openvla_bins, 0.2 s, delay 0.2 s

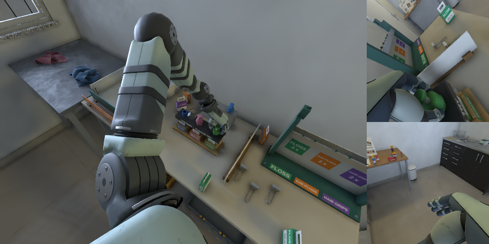R 550 256 35, 68 38 63, -6 89 -46, 81, tips 13 -10 103, 18 89 104, 3 90 105, -11 90 102. L 144 37 712, -1 64 77, -91 -32 26, 24, tips 13 -22 104, 18 -59 105, 3 -57 105, -10 -53 102. Base. Head 58 50. Camera 1516, 0 -64 -77

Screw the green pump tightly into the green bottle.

128 128 128 128 128 128 255 128 128 128 128 128 128 128 128 128 128 128 128 128 128 129 129 185 194 28 128 128 128 128 128 128 128 128 128 128 128 128 128 128 128 128 128
